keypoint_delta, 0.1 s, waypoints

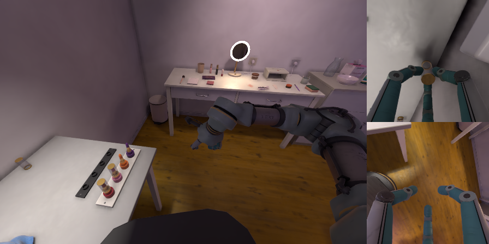R 83 437 394, -12 92 38, 83 -11 54, 49, tips 0 -33 146, 28 16 146, -28 17 146. L -794 521 57, -16 99 3, -74 -10 -66, 21, tips 0 18 145, 16 -9 145, -15 -9 145. Base. Camera 587, 0 63 77, 100 0 0

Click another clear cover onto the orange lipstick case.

R501500500496500497504500502t500500500i501500500m499500500 L523463515513502508491499489t500480490i474514483m525515484 B500500500
